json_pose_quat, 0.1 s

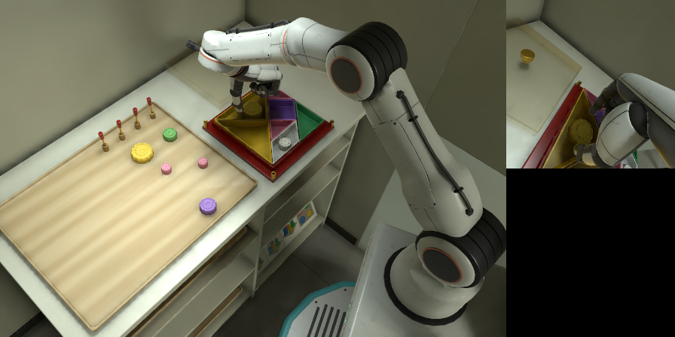R 604 -386 72, -3 2 -100, -35 -94 -1, 42, tips 21 23 176, 21 110 178, 9 62 105, -14 57 94, -30 55 85. Base. Camera 277 496 1044, 19 -55 -81, -92 -38 4
{"arm": {"position": [0.604, -0.386, 0.072], "rotation": [0.006, -0.984, 0.177, 0.016], "gripper": 0.042, "thumb": [0.021, 0.023, 0.176], "index": [0.021, 0.110, 0.178], "middle": [0.009, 0.062, 0.105], "ring": [-0.014, 0.057, 0.094], "little": [-0.030, 0.055, 0.085]}, "base": [0.000, 0.000, 0.000]}

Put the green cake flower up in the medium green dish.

{"arm": {"position": [0.608, -0.383, 0.076], "rotation": [0.006, -0.984, 0.175, 0.016], "thumb": [0.021, 0.023, 0.177], "index": [0.021, 0.109, 0.178], "little": [-0.030, 0.055, 0.084]}}
